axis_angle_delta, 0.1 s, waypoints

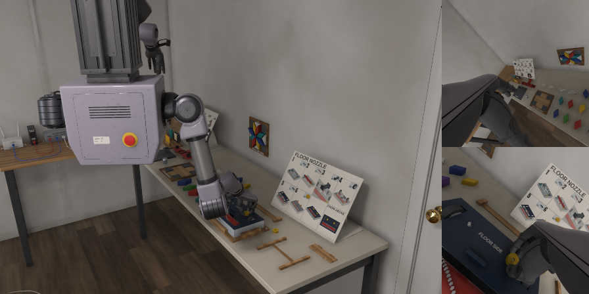R 375 -429 66, 1 0 -100, 59 -81 1, 20, tips 14 29 124, 22 64 125, 5 63 124, -12 43 56, -28 40 51. L 643 -30 668, 0 0 -100, -100 0 0, 96, tips 15 12 123, 26 -105 124, 5 -106 125, -16 -106 122, -40 -102 103. Base. Camera -1198 -352 967, 94 2 -35, 1 -100 -2

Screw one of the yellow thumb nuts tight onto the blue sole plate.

right position: 0.1 -0.2 0.0; rotation: -0.01 0.01 -1.00 41.9; gripper: 0.6; thumb: 0.3 2.0 -0.6; index: -0.1 -1.3 -0.4; middle: 0.0 -0.8 -0.3; ring: 0.0 0.0 0.0; little: 0.0 0.0 0.0
left position: 0.0 0.0 0.0
base: 0.0 0.0 0.0
